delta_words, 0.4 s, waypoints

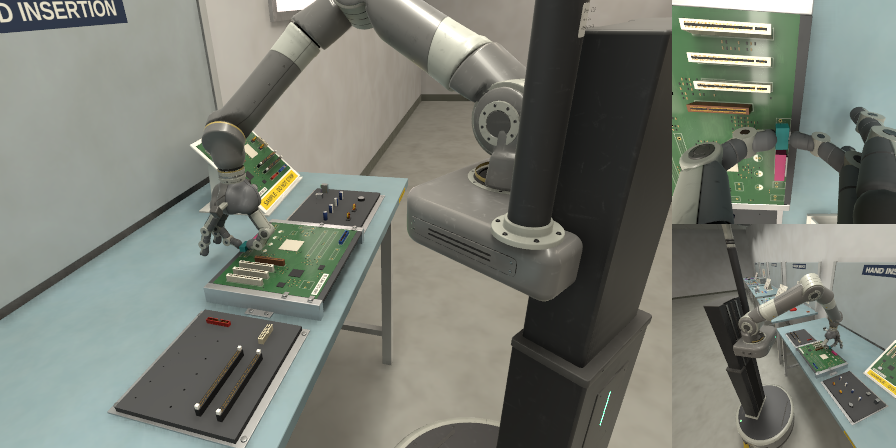R -252 517 931, 0 100 0, -95 0 31, 14, tips 0 -21 157, 30 95 176, 0 17 160, -30 95 176. Base. Camera 575, -3 45 89, 100 6 0

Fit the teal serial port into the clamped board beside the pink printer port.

R left 1 down 1 away 1 tipleft 2 close 14t500503499i500500500m500495498r500500500 B500500500
